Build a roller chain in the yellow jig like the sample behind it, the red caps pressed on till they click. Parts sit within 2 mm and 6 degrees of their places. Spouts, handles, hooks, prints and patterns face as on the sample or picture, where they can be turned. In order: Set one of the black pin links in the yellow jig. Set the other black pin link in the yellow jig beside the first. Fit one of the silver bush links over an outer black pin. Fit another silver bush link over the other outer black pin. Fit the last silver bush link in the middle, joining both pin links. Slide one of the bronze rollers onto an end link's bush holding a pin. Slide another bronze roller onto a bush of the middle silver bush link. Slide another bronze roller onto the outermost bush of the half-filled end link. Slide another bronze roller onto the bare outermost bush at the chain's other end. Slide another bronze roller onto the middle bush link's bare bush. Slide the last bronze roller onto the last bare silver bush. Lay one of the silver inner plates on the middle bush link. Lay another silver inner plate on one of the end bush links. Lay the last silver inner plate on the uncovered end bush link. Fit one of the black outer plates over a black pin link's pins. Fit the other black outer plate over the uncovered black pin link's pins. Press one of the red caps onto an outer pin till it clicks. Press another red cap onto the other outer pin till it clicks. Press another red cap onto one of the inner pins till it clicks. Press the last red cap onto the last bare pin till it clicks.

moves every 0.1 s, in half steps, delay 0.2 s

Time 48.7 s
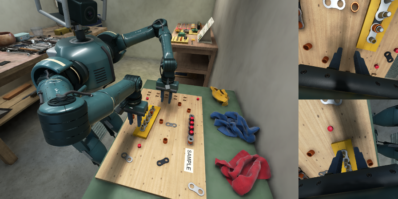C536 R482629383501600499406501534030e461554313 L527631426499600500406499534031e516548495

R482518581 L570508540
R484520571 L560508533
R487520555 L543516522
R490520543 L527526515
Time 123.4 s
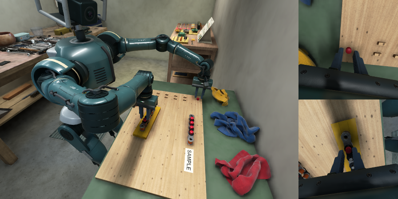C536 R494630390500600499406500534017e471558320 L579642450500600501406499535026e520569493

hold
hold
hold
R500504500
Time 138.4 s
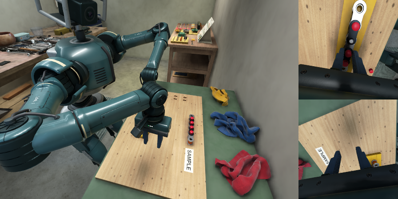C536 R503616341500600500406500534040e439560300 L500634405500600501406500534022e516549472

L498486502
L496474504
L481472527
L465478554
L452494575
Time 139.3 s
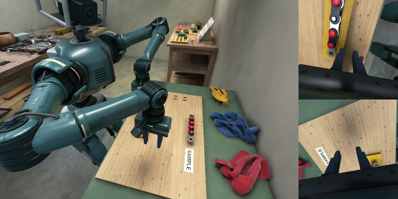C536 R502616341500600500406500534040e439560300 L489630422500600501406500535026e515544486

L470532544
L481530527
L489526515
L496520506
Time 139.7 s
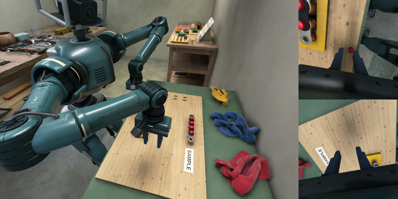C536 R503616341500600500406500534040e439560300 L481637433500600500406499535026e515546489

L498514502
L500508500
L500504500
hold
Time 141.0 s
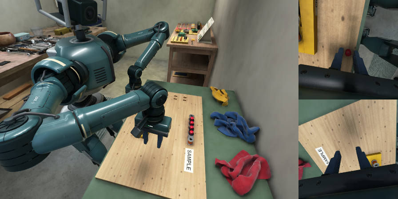C536 R503616341500600500406500534040e439560300 L480645435499600501406499535026e517551487

hold
L500500500500500500474
hold
hold
hold
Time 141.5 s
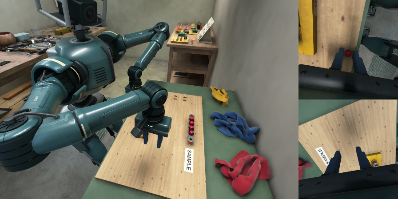C536 R503616341500600500406500534040e439560300 L480645435499600501406499535016e517551487

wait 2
L500494500
L500482498
L507468486
L516456465
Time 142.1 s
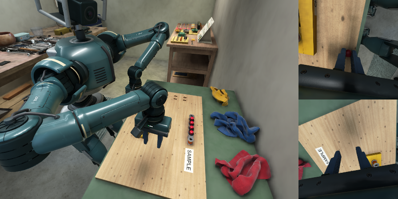C536 R503616341500600500406500534040e439560300 L480645435499600501406499535015e517550488

L525452445
L530454430e492476464
L536458420
L537464416
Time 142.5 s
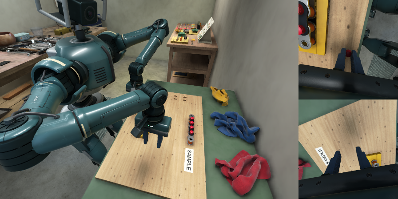C536 R502616341500600500406500534040e439560300 L484636426499600501406499534015e515545484

L536470418
L532478428
L529484436
L523494449
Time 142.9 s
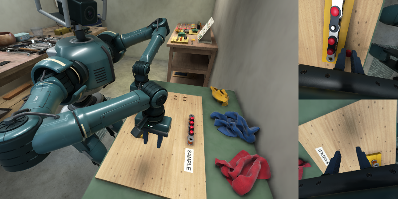C536 R503616341500600500406500534040e439560300 L492628409499600501406499535015e515545473

L518504461
L511512473
L505516486
L504514494
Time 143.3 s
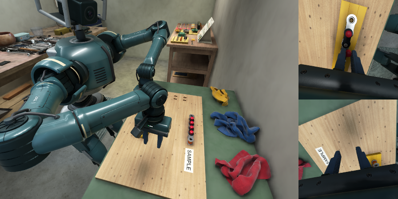C536 R503616341500600500406500534040e439560300 L496628399499600501406499535015e514547466

L502510498
hold
hold
hold
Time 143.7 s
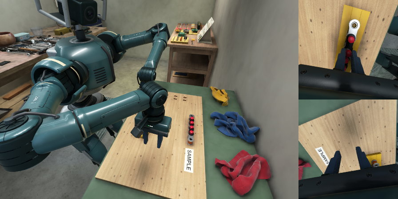C536 R503616341500600500406500534040e439560300 L497630397500600501406499535015e514548465

L500502500
L500504500502500500500
L500506500
L500508500
L500510500
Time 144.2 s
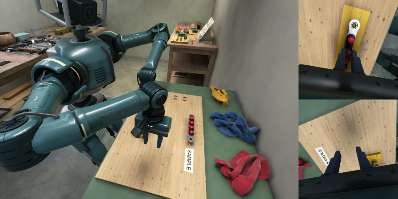C536 R503616341500600500406500534040e439560300 L497631397500600501406499535015e514549465

L500512500
L500512500
L500512500
hold
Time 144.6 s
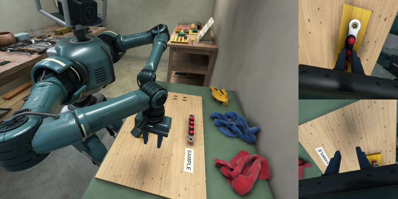C536 R502616341500600500406500534040e439560300 L497633397500600501406499535015e515550464

hold
L500504500500500500510
L500504500500500500507
hold
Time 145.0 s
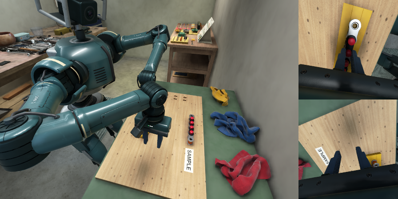C536 R502616341500600500406500534040e439560300 L497634397500600501406499535015e515550464

hold
L500492500
L500480500
L500476500
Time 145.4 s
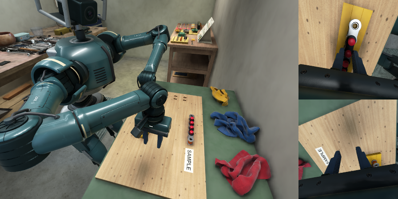C536 R502616341500600500406500534040e439560300 L497634397500600501406499535022e515550464

L500484500
hold
hold
L500500500500500500478
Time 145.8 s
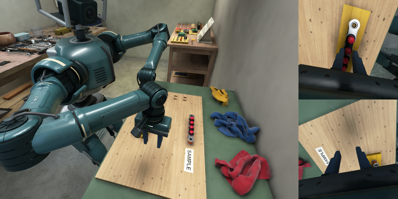C536 R502616341500600500406500534040e439560300 L497630397500600501406499535022e514549465

hold
hold
hold
hold
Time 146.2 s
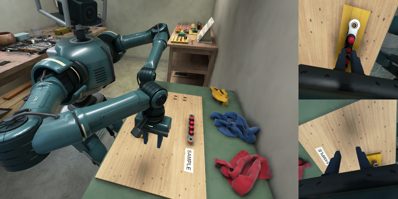C536 R503616341500600500406500534040e439560300 L497630397500600501406499535005e514549465

L500504500
L500506500
L500512500
L500518500
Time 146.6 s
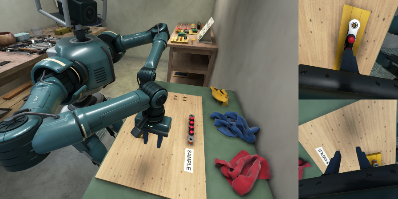C536 R503616341500600500406500534040e439560300 L497631397500600501406499535000e514549465

L500526500
L500532502e500510492
L500534502
hold
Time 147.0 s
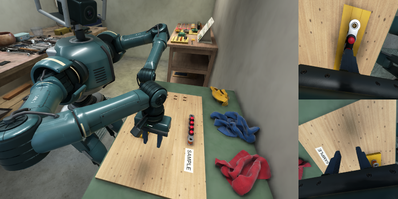C536 R502616341500600500406500534040e439560300 L497631397500600501406500534000e514549465

L500518500
L498502500
L498496500
L500494500500500500522
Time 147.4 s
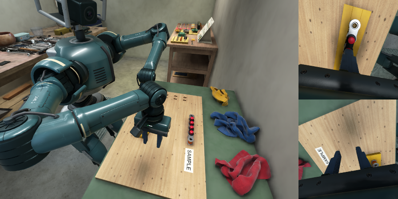C536 R502616341500600500406500534040e439560300 L497631397500600501406500534000e514549464

hold
hold
hold
hold
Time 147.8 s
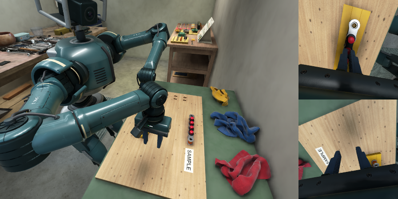C536 R502616341500600500406500534040e439560300 L497630397500600502406499535016e514548465

hold
L500502500
L500510500
L498518500
L500516500
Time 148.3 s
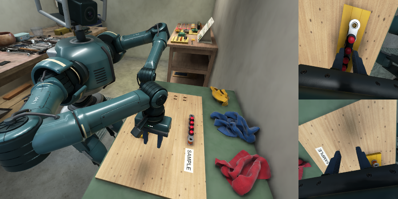C536 R503616341500600500406500534040e439560300 L497631397500600502406499535022e514548465

L500510500
hold
hold
L500502500500500500478
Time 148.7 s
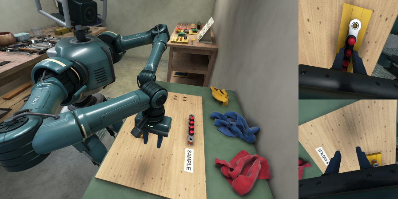C536 R503616341500600500406500534040e439560300 L497634397500600502406499535022e514550464

hold
hold
hold
hold
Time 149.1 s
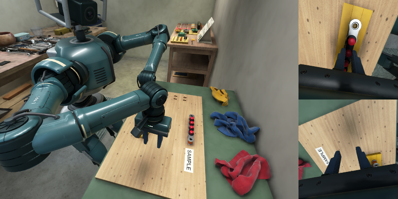C536 R503616341500600500406500534040e439560300 L497634397500600502406499535015e514550464

hold
L500498500
L500496500
hold
L500494500
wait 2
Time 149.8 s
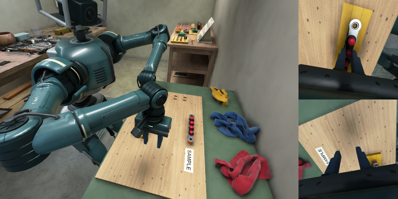C536 R503616341500600500406500534040e439560300 L497634397500600502406499535015e514550464

hold
L500502500
L500504500500500500510
L500504500500500500507
hold
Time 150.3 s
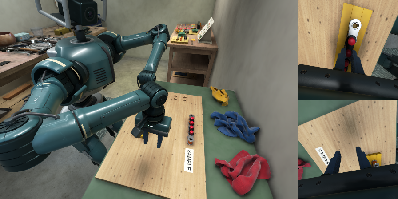C536 R503616341500600500406500534040e439560300 L497634397500600502406499534015e514550464

hold
L500498500
L500488500
L498472500
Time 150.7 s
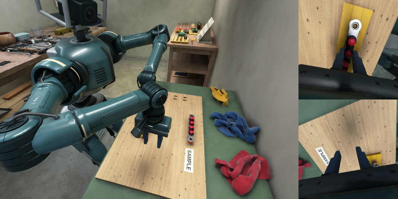C536 R503616341500600500406500534040e439560300 L497634397500600502406499534022e514550464

L488452503
L476436505
L462426508498500500500
L453426513498500500518
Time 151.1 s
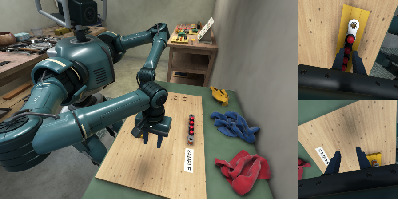C536 R503616341500600500406500534040e439560300 L495627398500600502406499534022e513545466

L453434513e480454509
L455442510
L458456508
L464470508
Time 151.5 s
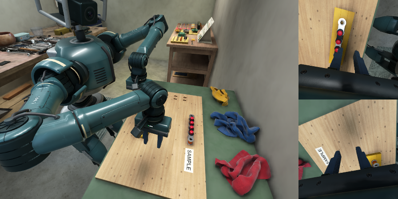C536 R503616341500600500406500534040e439560300 L486612400500600500406500534038e509536468

L474488505
L482502505
L490510503
L496512500
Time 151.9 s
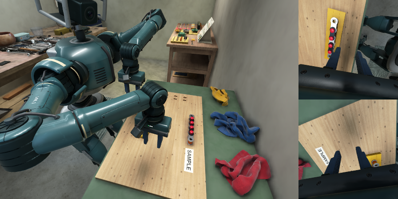C536 R502616341500600500406500534040e439560300 L479606401500600501406500534040e508533468

hold
L500504500
L500502500498500500500
hold
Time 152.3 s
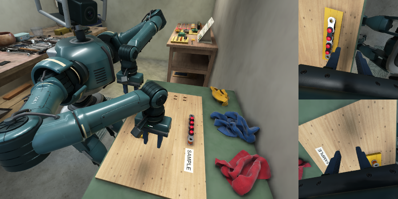C536 R503616341500600500406500534040e439560300 L478608402500600501406500534040e508534468

hold
hold
hold
hold
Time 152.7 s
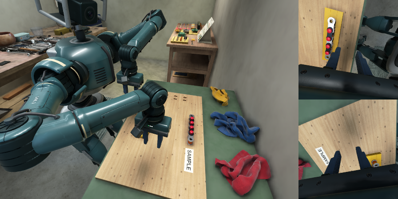C536 R503616341500600500406500534040e439560300 L478609402500600500406500534040e508534468

hold
hold
hold
hold
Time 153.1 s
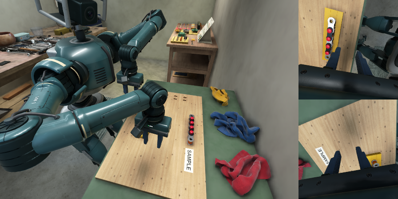C536 R503616341500600500406500534040e439560300 L478609402500600500406500534040e508534468

hold
hold
hold
hold
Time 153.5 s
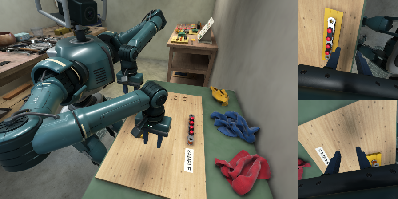C536 R503616341500600500406500534040e439560300 L478608402500600500406500534040e508534468

done
